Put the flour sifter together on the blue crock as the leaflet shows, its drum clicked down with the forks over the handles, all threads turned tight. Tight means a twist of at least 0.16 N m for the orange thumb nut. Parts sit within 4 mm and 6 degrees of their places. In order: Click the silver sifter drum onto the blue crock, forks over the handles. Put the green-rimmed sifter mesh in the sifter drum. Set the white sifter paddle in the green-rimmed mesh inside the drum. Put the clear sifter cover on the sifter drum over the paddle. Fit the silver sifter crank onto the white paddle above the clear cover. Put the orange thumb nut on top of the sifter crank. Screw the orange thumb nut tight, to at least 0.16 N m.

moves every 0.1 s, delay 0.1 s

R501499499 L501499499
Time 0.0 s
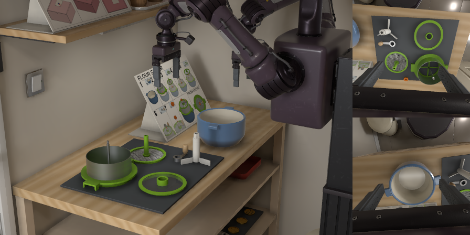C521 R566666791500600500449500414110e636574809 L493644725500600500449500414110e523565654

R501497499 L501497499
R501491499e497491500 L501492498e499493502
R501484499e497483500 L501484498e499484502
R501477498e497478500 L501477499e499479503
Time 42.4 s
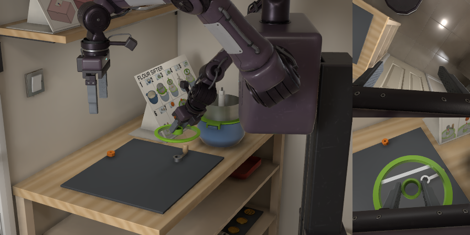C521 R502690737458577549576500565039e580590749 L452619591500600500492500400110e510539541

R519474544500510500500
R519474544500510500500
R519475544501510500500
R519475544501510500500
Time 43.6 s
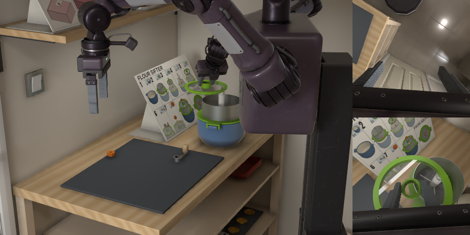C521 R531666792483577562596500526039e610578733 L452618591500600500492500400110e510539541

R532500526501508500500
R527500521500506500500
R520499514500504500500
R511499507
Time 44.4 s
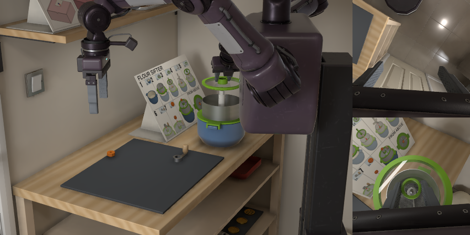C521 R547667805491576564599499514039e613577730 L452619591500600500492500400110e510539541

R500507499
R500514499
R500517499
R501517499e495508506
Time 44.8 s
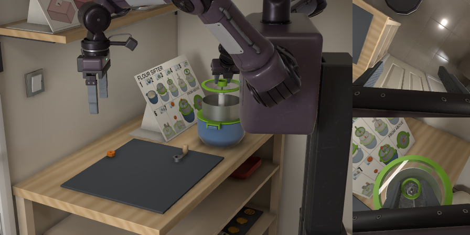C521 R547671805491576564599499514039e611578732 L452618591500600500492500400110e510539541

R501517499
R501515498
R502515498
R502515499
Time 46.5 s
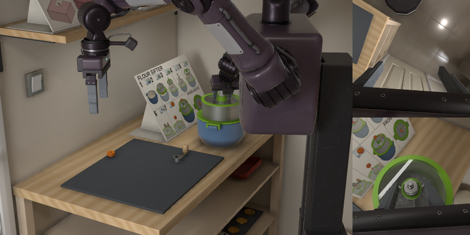C521 R547684805491576564599500514061e607581736 L452619592500600500492500400110e511539541

R502475484499500500500e513494489
R500471472497501500500e515494487
R495477462495501500500e510496491
R489492454493502499500e499501501
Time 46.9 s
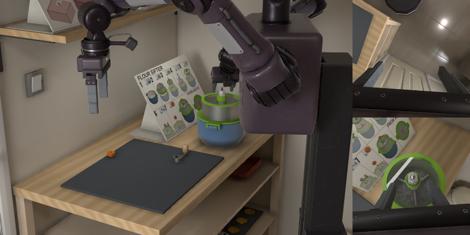C521 R546674796492578562599500513061e612578731 L452618591500600500492500400110e510539541

R481507453492503498500e487508513
R474519457491502498500
R470527463490502499497
R468532467490503499500
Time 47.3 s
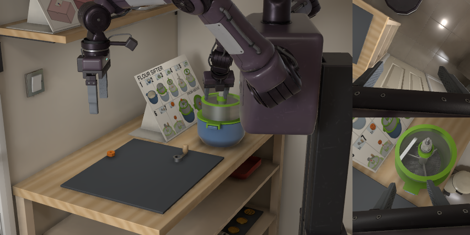C521 R537679777495585552599500511061e608581735 L452619591500600500492500400110e510539542

R468533470490503499500
R468533472491502499500
R467533473491502500500
R467533473491502500500
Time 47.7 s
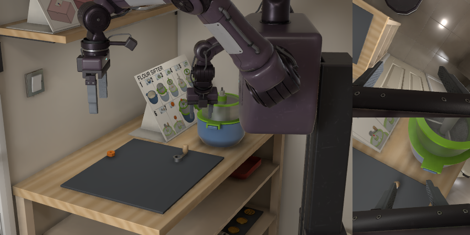C521 R522694765498592539600500507058e589588746 L452619591500600500492500400110e510539541

R466533474491502500500
R467533475492502500500
R472528479493502500500
R480519484495501500500
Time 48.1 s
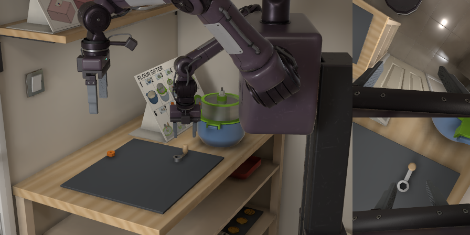C521 R506710754500597526600500503058e565598750 L452619591500600500492500400110e511539541

R489510490497500500500
R497503495
hold
hold
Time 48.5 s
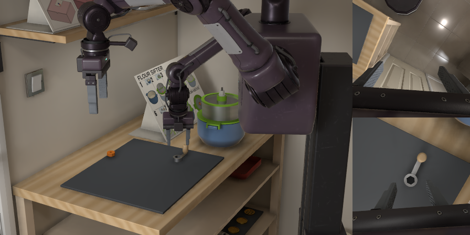C521 R503713751500597523600500503058e561600750 L452618591500600500492500400110e511539541

hold
hold
hold
R500499500
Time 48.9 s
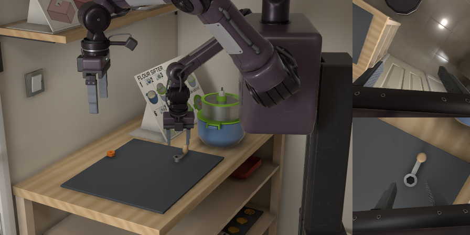C521 R502713751500597523600500503058e561600750 L452619591500600500492500400110e511539541

R500499500
hold
hold
R501508499500500500497
R500517500500500500490
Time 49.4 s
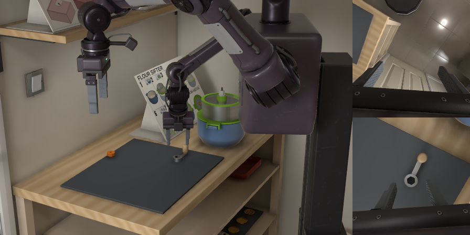C521 R502713752500597523600500503058e561600750 L452618591500600500492500400110e511539541

R500526500
R500530500500500500487
R501525500
R501514500500500501460
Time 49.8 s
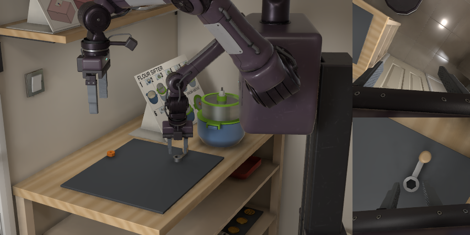C521 R502724752500597523600499503045e555604749 L452619591500600500492500400110e511539541

R501507499500500501460
R502503499500500500468
hold
hold
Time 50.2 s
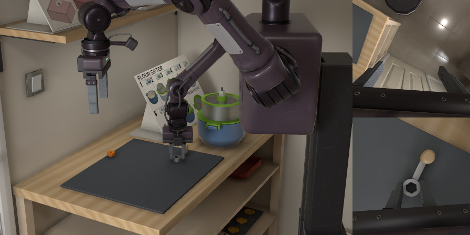C521 R502728752499597523600500503031e553606749 L453618591500600500492500400110e511539541

R502493499
R502481499
R501465500
R503453501501499501500
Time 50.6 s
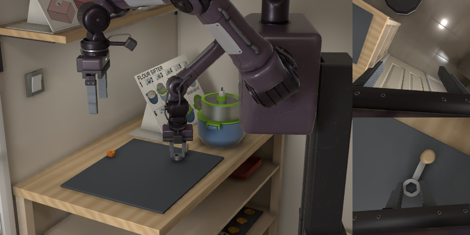C521 R502725753500597522600500503031e556605749 L452619592500600500492500400110e511539541

R507449507504498502500
R512452514507498503500
R517458522511498505500
R521463528513498506500e542486496
